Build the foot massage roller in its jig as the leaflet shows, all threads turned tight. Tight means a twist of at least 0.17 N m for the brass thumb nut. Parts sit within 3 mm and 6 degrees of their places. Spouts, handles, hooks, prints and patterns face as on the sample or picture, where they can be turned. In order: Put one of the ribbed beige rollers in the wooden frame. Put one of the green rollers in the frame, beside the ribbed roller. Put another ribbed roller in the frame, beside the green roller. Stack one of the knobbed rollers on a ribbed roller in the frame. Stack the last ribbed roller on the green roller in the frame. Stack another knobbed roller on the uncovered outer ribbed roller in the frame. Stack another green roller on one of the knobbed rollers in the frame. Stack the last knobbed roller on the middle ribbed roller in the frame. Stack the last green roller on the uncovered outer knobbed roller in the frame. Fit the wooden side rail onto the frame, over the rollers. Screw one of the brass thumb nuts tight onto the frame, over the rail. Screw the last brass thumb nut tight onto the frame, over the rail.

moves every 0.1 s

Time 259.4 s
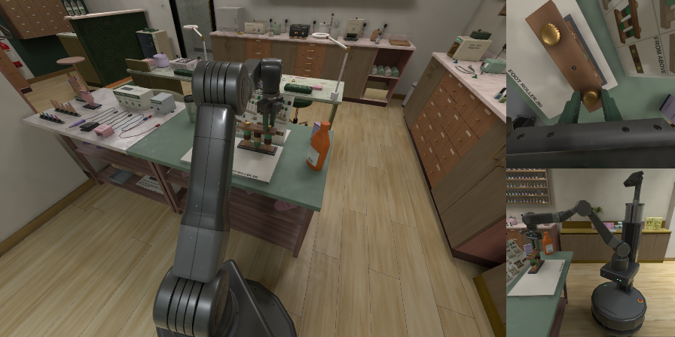C543 R515614435500600500562500578032e482539350 E468543

R500499499500448500500
R500499499500448500500
R499499499500447500500
R499499499500447500500
R500499499500448500500
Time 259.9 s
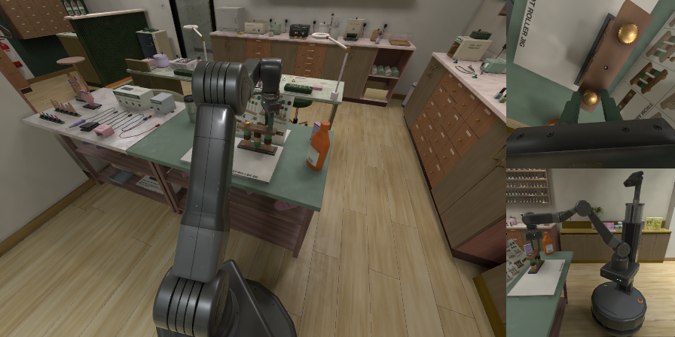C543 R515614435500600500468500595032e482539350 E468543

R500499498500448500500
R500499498500448500500
R500498499500448500500
R500498499500447500500
R500499499500447500500
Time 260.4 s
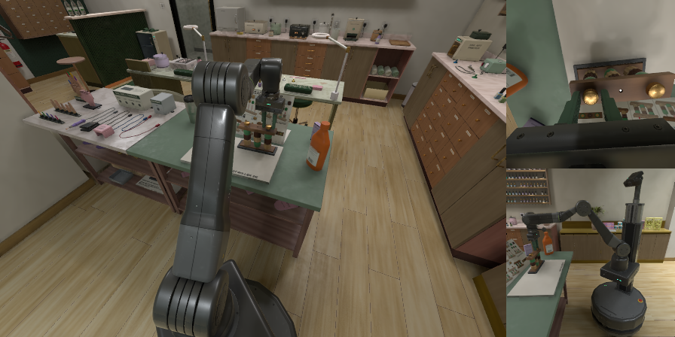C543 R515613435500600500403500525032e482539350 E468543

R499499499500448500500
R499499499500448500500
R500499499500447500500
R500499499500447500500
R500499499500448500500
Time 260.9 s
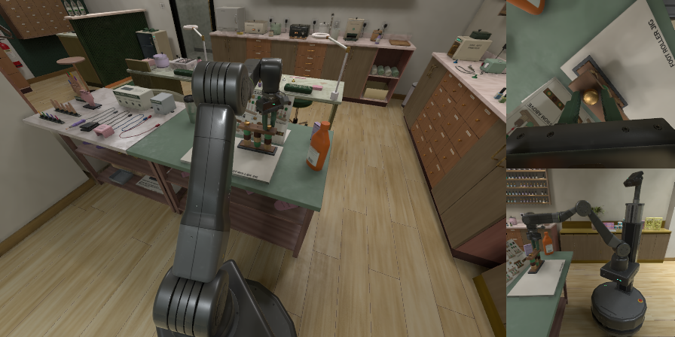C543 R515613435500600500426500433032e482539350 E468543

R500499499500448500500
R500499498500448500500
R499499498500448500500
R499498499501447500500
R500499499501447500500
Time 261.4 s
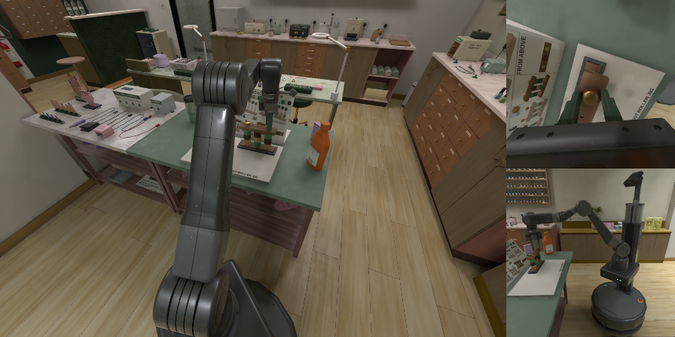C543 R515613435500600500506500400032e482538350 E468543

R500499499500448500500
R500499499500448500500
R500499499500448500500
R500499498500451500500
R499499499500469500500
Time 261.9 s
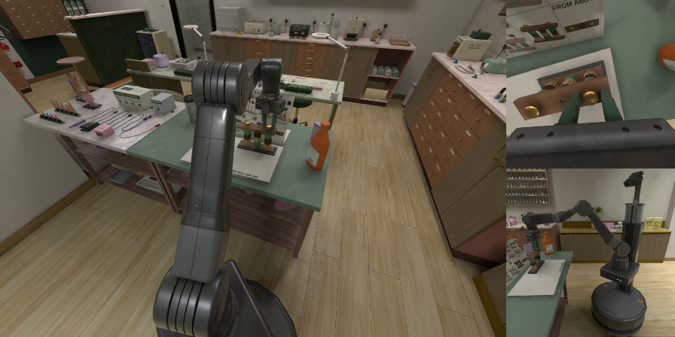C543 R515614435500600500590500457032e482539350 E468543

hold
hold
R500499499500500500486
hold
hold
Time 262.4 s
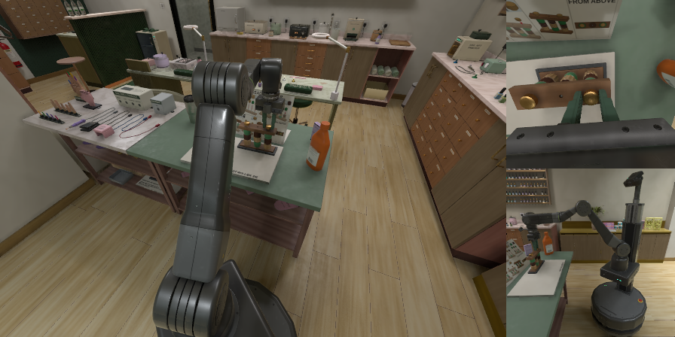C543 R515613435500600500594500466024e482539350 E468543

hold
R500499498500504500500
R500499498500522500500
R500499499500542500494
R500499499500551500500
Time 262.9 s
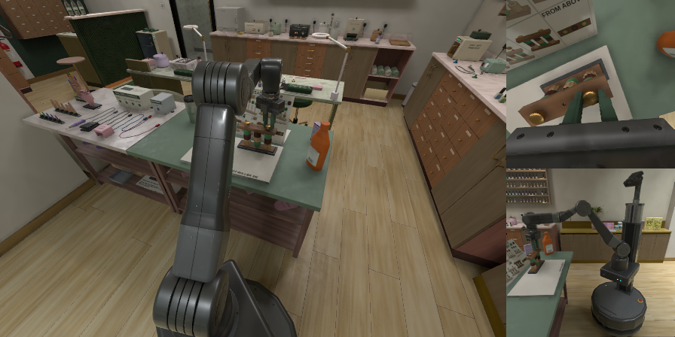C543 R515614435500600500572500430024e483539350 E468543

R500499499500552500500
R500499499500552500500
R499499499500553500500
R499499499500553500500
R499499499500552500500
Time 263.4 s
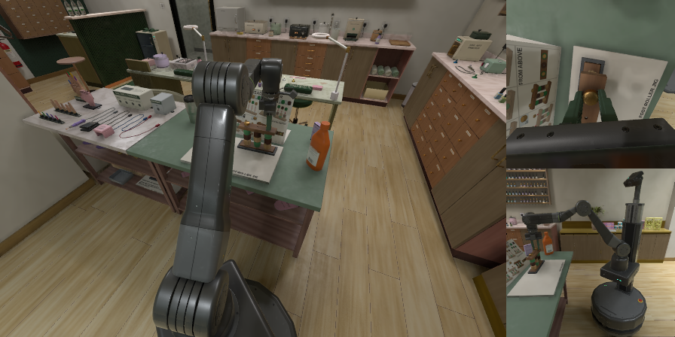C543 R515614435500600500481500402024e483539350 E468543

R500499499500552500500
R500499499500553500500
R500499499500553500500
R500499499500552500500
R500499499500552500500
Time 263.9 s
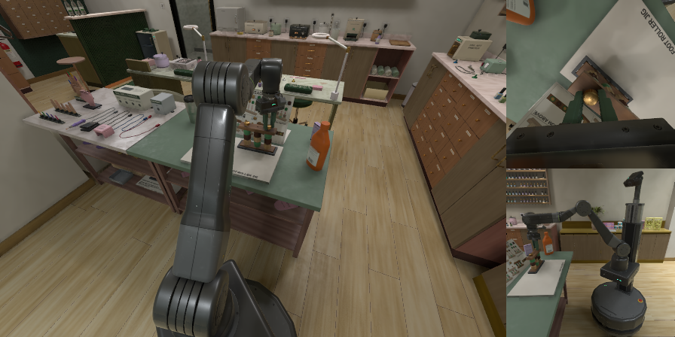C543 R515614435500600500407500462024e483539350 E468543

R500499499500553500500
R500499499500553500500
R500499499500552500500
R500499499500552500500
R500499499500553500500
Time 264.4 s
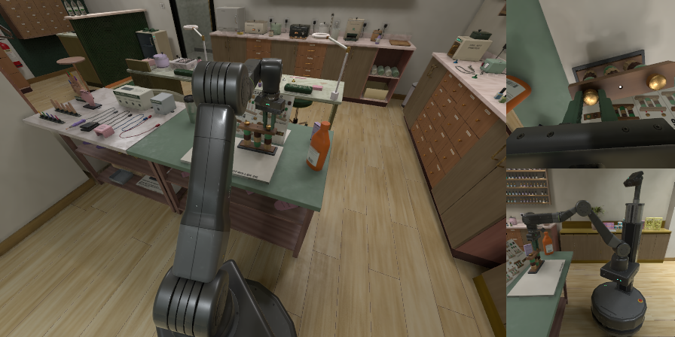C543 R515614435500600500418500557024e483539350 E468543

R500499499500553500500
R500499499500552500500
R500499499500552500500
R500499499500553500500
R500499498500553500500
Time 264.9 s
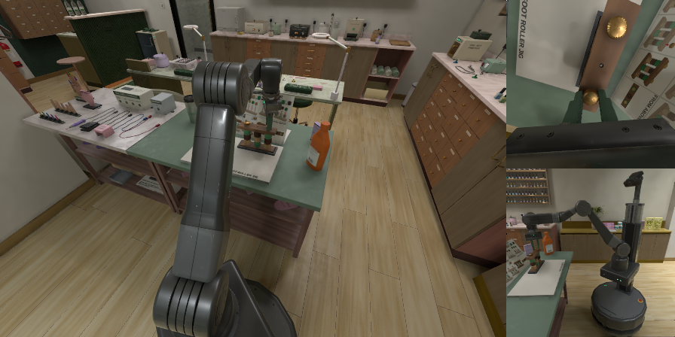C543 R515614435500600500493500600024e483539350 E468543

R500499498500552500500
R500499499500552500500
R500499499500553500500
R500499498500553500500
R500499498500552500500
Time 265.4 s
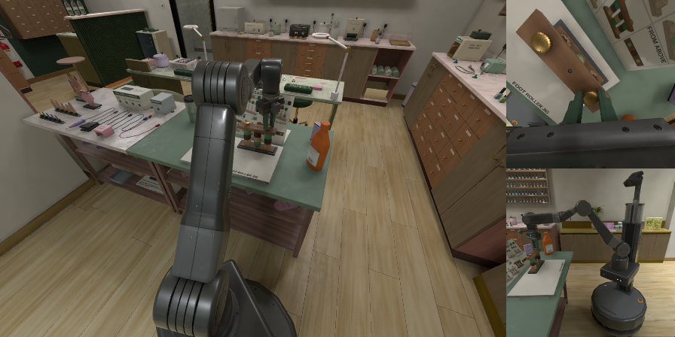C543 R515614435500600500585500552024e483539350 E468543

R500499499500552500500
R500499499500549500500
R500499498500531500500
hold
hold
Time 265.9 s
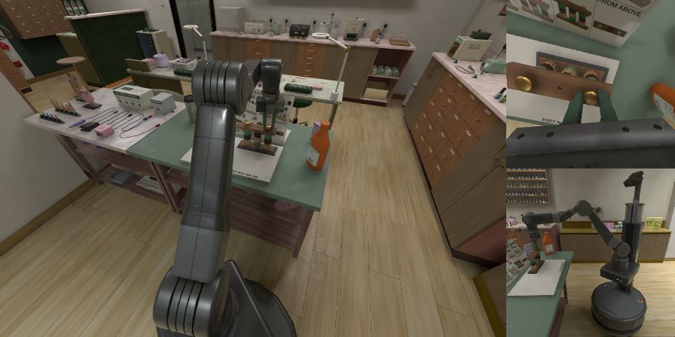C543 R515614435500600500600500498024e482538349 E468543

hold
R500499499500500500510
R500499499500500500509
hold
hold
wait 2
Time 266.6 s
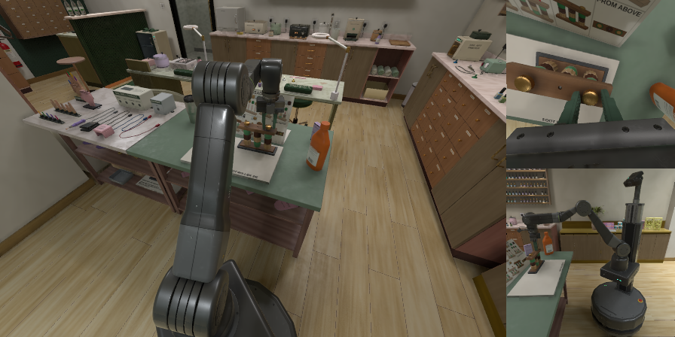C543 R515614435500600500600500497033e483539350 E468543

R499498498500488500500
R499498498500467500500
R500499499500453500500
R500499499500448500500
R500499499500447500500
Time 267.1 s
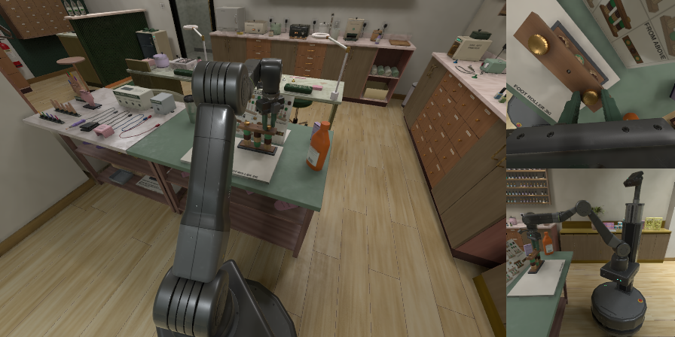C543 R515614435500600500577500564033e482539350 E468543

R500499499500447500500
R500499499500448500500
R499499499500448500500
R499499499500448500500
R500499499500447500500
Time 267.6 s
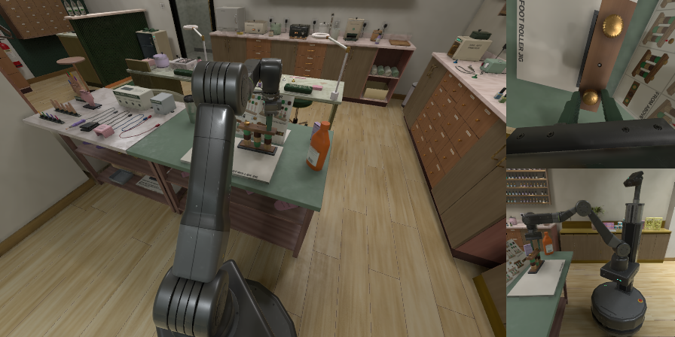C543 R515614435500600500488500599033e482539350 E468543

R500499498500447500500
R500499498500448500500
R500499499500448500500
R500499499500448500500
R499499499500447500500
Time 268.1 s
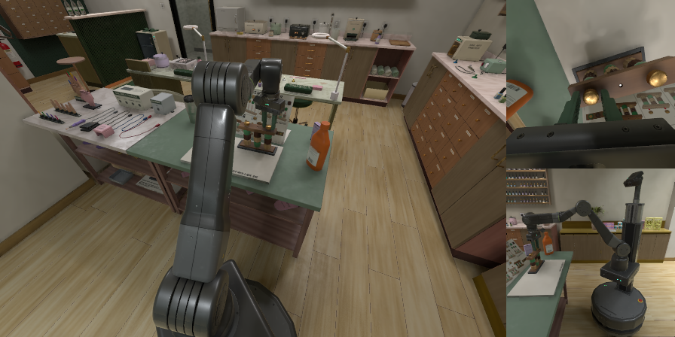C543 R515614435500600500410500544033e482539350 E468543

R499498499500447500500
R500498499500448500500
R500499499500448500500
R500499499500448500500
R499499499500447500500
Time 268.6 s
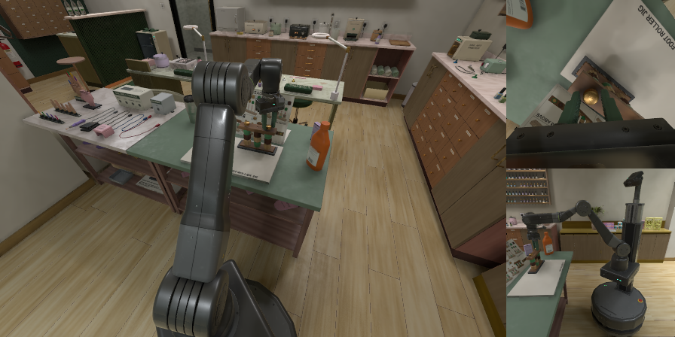C543 R515613435500600500414500449033e482539350 E468543

R500499498500447500500
R500499498500448500500
R500499499500448500500
R499499499500447500500
R499499499500447500500
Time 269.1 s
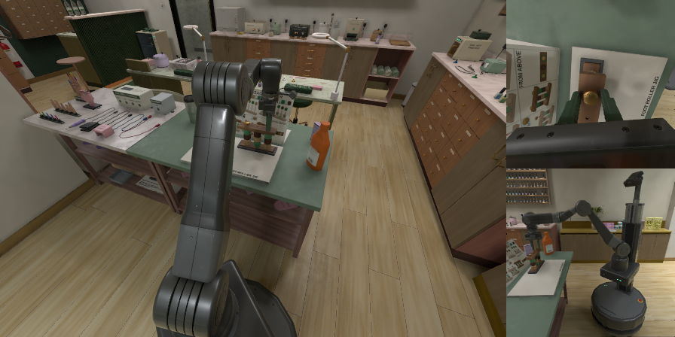C543 R515614435500600499496499400033e482539350 E468543

R500499499501448500500
R500499499501448500500
R500498499500448500500
R500499499500448500500
R500499499500447500500
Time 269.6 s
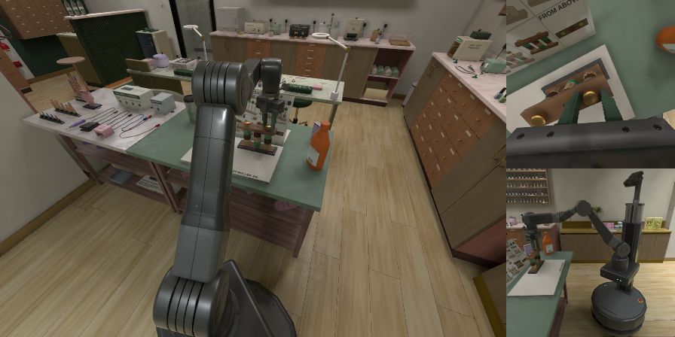C543 R515614435500600500581500442033e482539350 E468543

R500499498500459500500
R499499499500481500500
R499499499500495500500
hold
R500499499500500500486
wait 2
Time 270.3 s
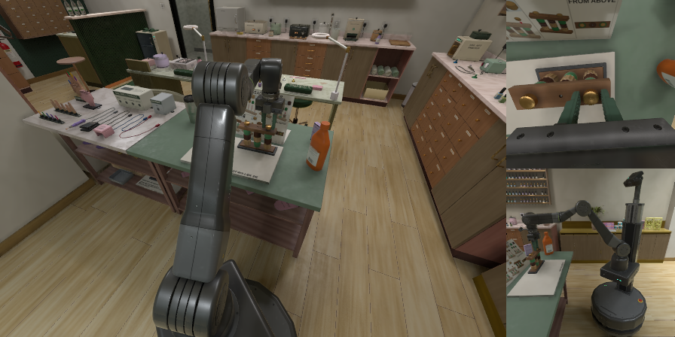C543 R515614435500600499594500466033e482539350 E468543

hold
hold
hold
R500499499501512500500
R500499499501533500494
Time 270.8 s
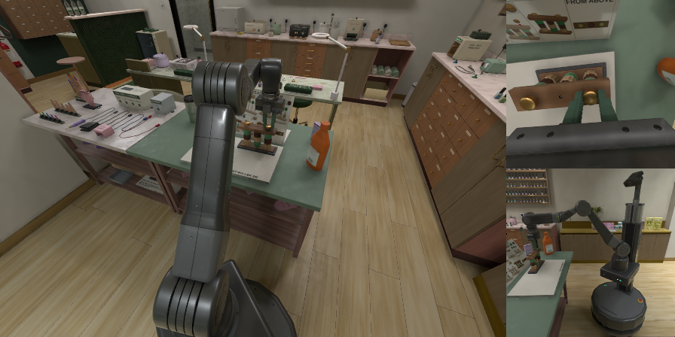C543 R515614435500600500591500460023e482539350 E468543

R500499499500548500500
R500499499500552500500
R500499498500552500500
R500499498500553500500
R500499499500553500500
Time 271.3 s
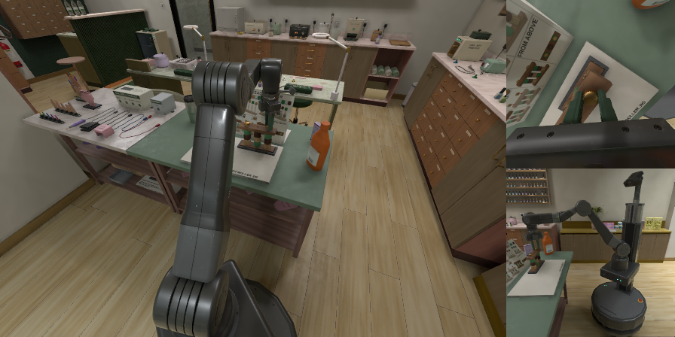C543 R515614435500600500520500402023e483539350 E468543

R500499499500552500500
R500499499500552500500
R500499499500553500500
R500499499500553500500
R500499499500552500500
